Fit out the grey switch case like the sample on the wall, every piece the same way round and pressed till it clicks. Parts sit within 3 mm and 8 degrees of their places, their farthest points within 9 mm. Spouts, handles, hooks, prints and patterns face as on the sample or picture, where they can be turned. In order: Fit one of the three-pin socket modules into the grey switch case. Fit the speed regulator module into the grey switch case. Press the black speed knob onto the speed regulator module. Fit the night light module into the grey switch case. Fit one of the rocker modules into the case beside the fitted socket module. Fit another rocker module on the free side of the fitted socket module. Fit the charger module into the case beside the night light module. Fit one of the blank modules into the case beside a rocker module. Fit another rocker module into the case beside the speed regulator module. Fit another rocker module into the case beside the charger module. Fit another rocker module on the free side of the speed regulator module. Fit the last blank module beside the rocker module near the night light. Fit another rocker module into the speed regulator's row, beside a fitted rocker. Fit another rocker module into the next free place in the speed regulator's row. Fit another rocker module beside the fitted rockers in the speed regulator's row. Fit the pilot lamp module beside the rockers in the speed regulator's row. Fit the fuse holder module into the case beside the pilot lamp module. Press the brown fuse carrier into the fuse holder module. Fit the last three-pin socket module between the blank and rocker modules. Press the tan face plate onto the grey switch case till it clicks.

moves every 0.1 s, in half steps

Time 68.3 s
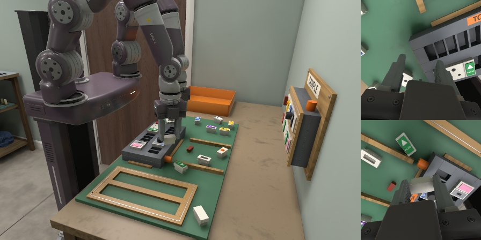C524 R495592425500600499406500467044e459475428 L500597478499600499421499439055e480476495

R435500601502558500500 L572500594502438498500
R435502601502558500500 L572504592502438498500
R440508596502556500500 L569508588502442498500
R449514581502548500500 L559516576504450499500
R458518560502536500500 L544520558504462499500
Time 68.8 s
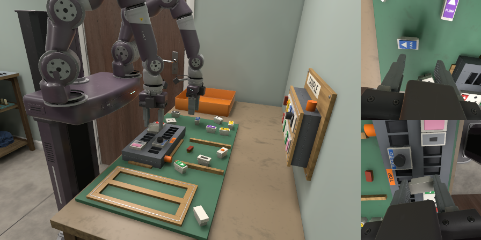C524 R478594453500600499403501523044e452473443 L521599504499600499469499405055e491480510

R474516536502522500500 L525516532502478498500
R485510518502510500500 L512508514500488498500
R493504505502504500500
hold
R498498500 L498498500
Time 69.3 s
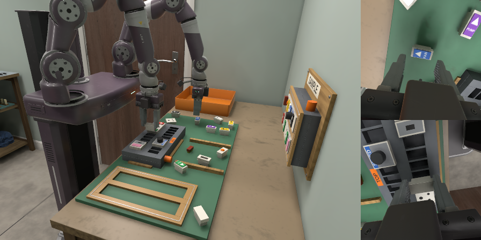C524 R475596458500600500405500533044e452475447 L525602508500600499480499402055e494483512

hold
hold
hold
R496500497 L497498495
R495500495
hold
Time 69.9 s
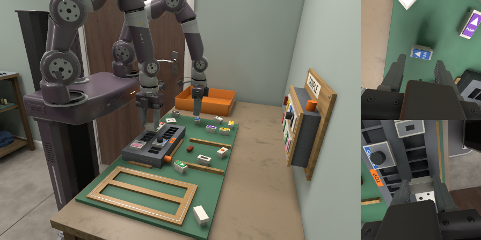C524 R475597458500600500405500533044e452475447 L525602508500600500480500402055e494483512

hold
hold
R498502498 L498500500
R499508496 L498504500500502500500
R499514496 L498512498
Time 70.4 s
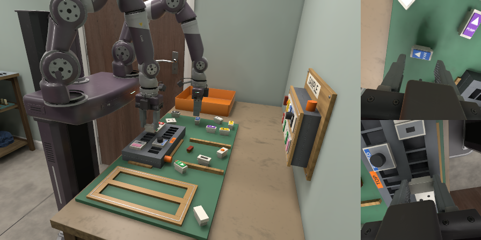C524 R475598457500600500406500533044e453475447 L525603508500600500479500402055e494483512

R498518498 L498518498500502498500
R498518498 L500522500500502498500
R496516499 L498524500500502500500
R498516500 L498524500
R498518500 L498522500
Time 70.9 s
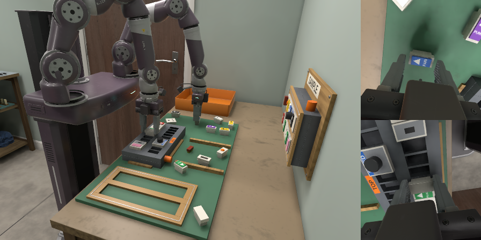C524 R475603457500600500406500533044e456479448 L525610508500600500478500403055e498488512

R498520500 L498514500
R496522499 L498506498500500500460
R496522499 L498502498500500500460
R498524500 L498500500500500500460
L498500500500500500490
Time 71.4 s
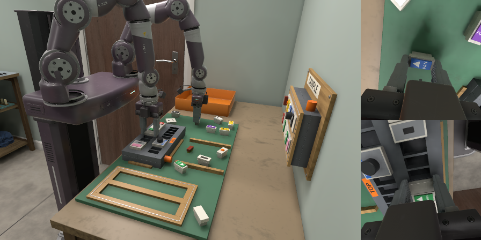C524 R475605457500600500406500533044e458481449 L525611508500600500478500403044e499490511

R498518500 L500500500500500500490
R498508498 L500500500500500500490
R498500498
R498498500
hold
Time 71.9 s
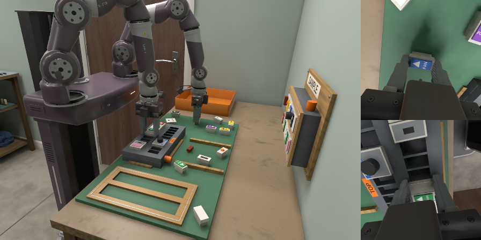C524 R475605457500600500406500533044e458481449 L525611508500600500478500403044e499490511

R498496500
hold
hold
hold
R498498500500500500500
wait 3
R498498500500500500511
hold
hold
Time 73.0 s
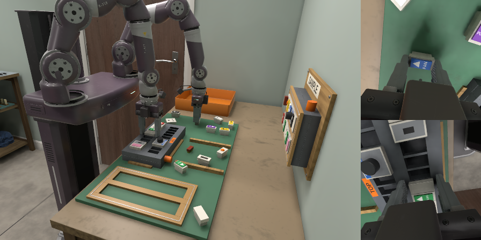C524 R475605457500600500406500533055e458481449 L525611508500600500478500403044e499490511

hold
R498494500 L500494500
R498482498 L498484500
R499470496 L496462497
R502462490500504500500 L495432495502504500500
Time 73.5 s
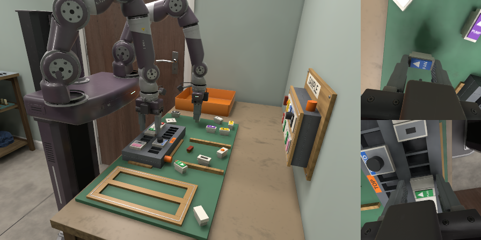C524 R475601457500600500406500533055e455478448 L525606508500600500477500403044e497487512

R511464480500508500500 L490416484502512500500
R522480465500512500500 L479428466500526500500
R532494452500514500500 L468454448500540500500
R539500445500518500500 L459478429500554502500
R540500441498520500500 L450494417500566502500
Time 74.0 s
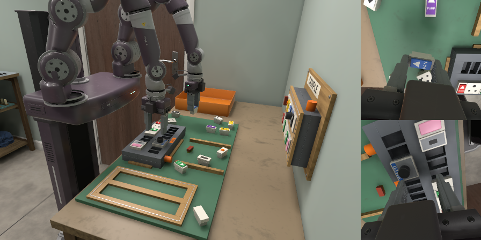C524 R483597445500600501411500545055e456476440 L518593495500600501446501416044e485475506

R540500440498520500500 L445498412500570502500
R540500440498520500500 L443498410498570502500
R542500440498520498500 L443498410498572502500
R542500440498520498500 L443500410498572502500
R542500440500520500500 L443500410498572502500
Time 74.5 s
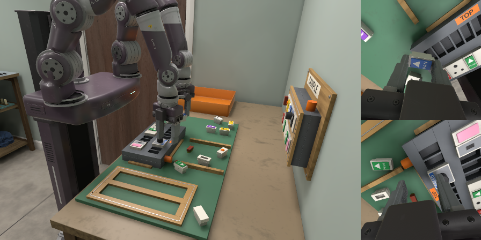C524 R494597429500600500421500561055e461478430 L503593472500600501406501467044e477474493

R542500440500520500500 L443500410498572502500
R540502441498520500500 L443500410498570502500
R537508445498520500500 L449502415498566502500
R534516453498516498500 L455504428498558502500
R526520464498512498500 L464506446498544500500
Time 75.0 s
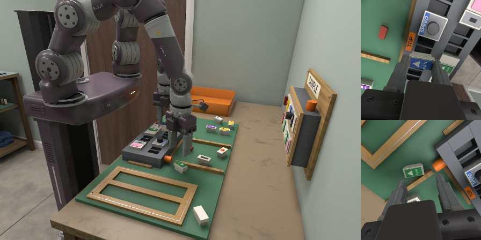C524 R505599415500600501432499573055e467483420 L490593451500600500403500524044e470476481

R515516480 L477504466500526500500
R505510493498504500500 L488502484500512502500
hold
L498500502498502500500
hold
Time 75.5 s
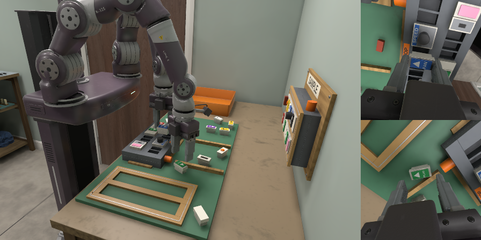C524 R506601413500600500434500575055e469486419 L488594447500600500406500533044e468478478

hold
L500498500
R500498500
R500498502
hold
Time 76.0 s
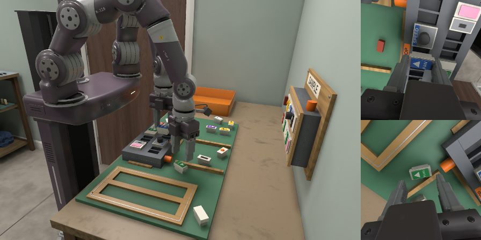C524 R506601413500600500434500575055e469486419 L488594447500600500406500533044e468478478

hold
R498500502500498500500 L498504502
R498504502 L498512502
R498512500500496500500 L498520502
R498520500500496500500 L500524502
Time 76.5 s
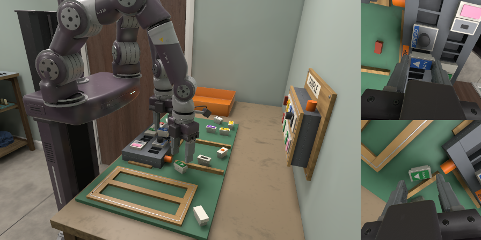C524 R506603413500600500432500574055e470487419 L488597447500600500406500533044e469479476

R498524502500496500500 L500524502
R498524502 L498522502
R498522502 L498522502
R496522501 L498522502
R498514502 L498524502
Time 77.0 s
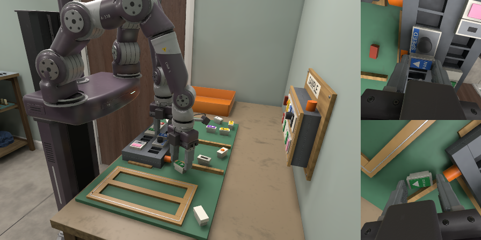C524 R506610413500600500431500573055e473492418 L488603447500600500406500533044e471483473

R500506500500500498460 L498526502
R500502500500500498460 L498524502
R500502500500500500490 L498528502
R500502500500500500490
R500502500500500500490 L498518502
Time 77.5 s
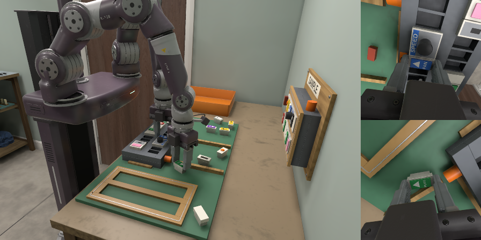C524 R506610413500600500431500573044e474492418 L488605447500600500406501533044e472485472

L498510502
L498500502
L498498502
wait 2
R498502500
hold
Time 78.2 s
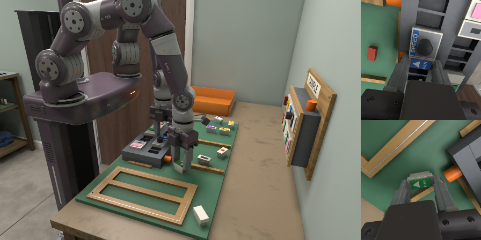C524 R506610413500600500431500573044e473492418 L488605447500600500406501533044e472485472

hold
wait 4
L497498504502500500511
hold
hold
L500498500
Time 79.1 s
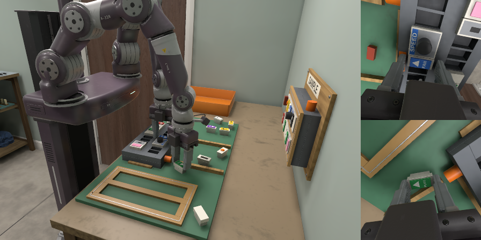C524 R506610413500600500431500573044e473492418 L488605448500600500406500533055e472485472

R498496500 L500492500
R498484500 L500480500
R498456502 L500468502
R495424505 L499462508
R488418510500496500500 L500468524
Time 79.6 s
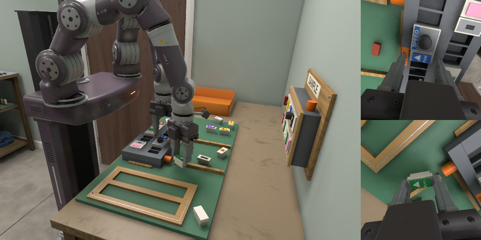C524 R506602413501600500431500573044e469486419 L488599448500600500406500533055e470481475

R479434519500492502500 L503482545500502500500
R467460529500488502500 L509494572
R457482540500482502500 L513500597500504500500
R450494545500480500500 L512500613500506500500
R446498546500480500500 L513498620500506500500
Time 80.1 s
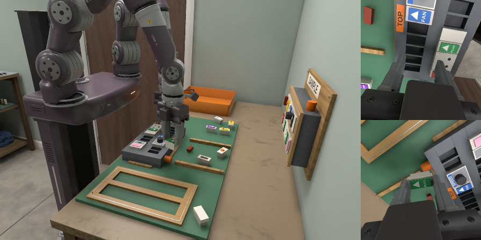C524 R497592421501600499423501563044e460476424 L491597469500600499407500536055e473476488

R444498544502480500500 L513498622502504500500
R444498544502480502500 L513500622502504500500
R446498544500480502500 L515500622502506498500
R446498544500480500500 L515498622502506498500
R446498544502480500500 L513500622502504500500
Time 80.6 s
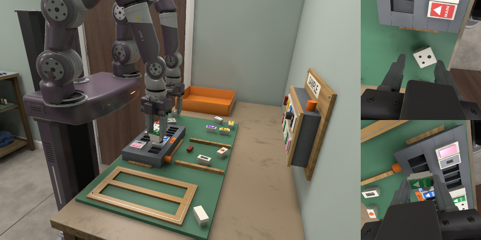C524 R484592432500600499413501549044e453472431 L495597497500600499408500540055e478473507

R446500544502480500500 L513504622502504500500
R451502541500482500500 L513510611502504498500
R458504534500486502500 L509518595504504499500
R470504524502490502500 L507520570
R482504513502494500500 L506514539
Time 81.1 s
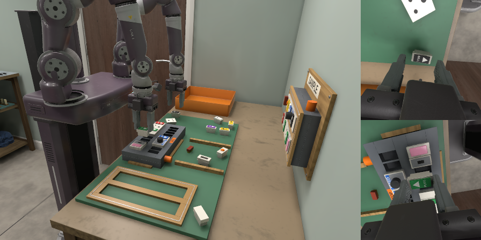C524 R471593442500600499406500535044e448471437 L499600526500600499410500543055e483476525

R491504505 L501506516502502498500
hold
L500498502
hold
hold
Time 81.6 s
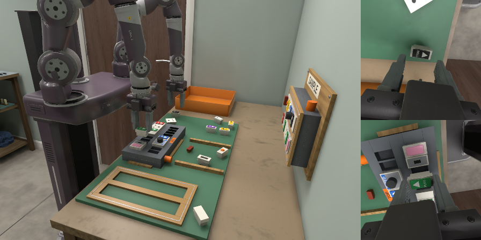C524 R470594443500600500406500533044e448471438 L499602529500600500410500544055e483477526

hold
hold
R498498498 L498500498
hold
L500498498
